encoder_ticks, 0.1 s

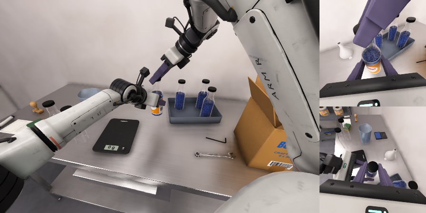R joints 143 -17 132 99 84 68 -95, 576 -314 278, 59 28 -76, 44 -90 0, 40. L joints 84 -18 -83 49 -107 40 8, 576 -320 159, 39 -70 -60, -87 -49 0, 58. Torso joints 384. Camera 144 -49 489, 68 -45 -58, -55 -83 0
3677,1855,3545,3172,2998,2820,965,40,3007,1844,1106,2607,834,2508,2144,58,384

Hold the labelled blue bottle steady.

3678,1854,3545,3174,3001,2818,961,60,3009,1845,1107,2607,835,2511,2144,48,384
